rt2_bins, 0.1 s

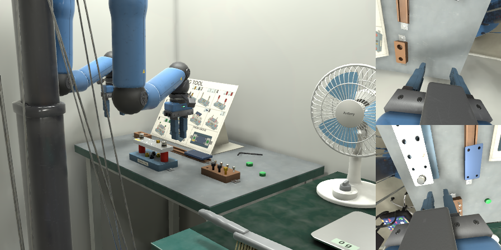R 340 -91 123, 0 0 -100, 100 0 0, 26. L 323 321 142, 0 0 -100, -100 0 0, 63. Base. Camera -602 -1268 511, 62 75 -23, 77 -64 0

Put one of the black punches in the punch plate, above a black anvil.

0 132 110 126 127 128 128 180 128 128 128 128 128 128 84 128 128 128
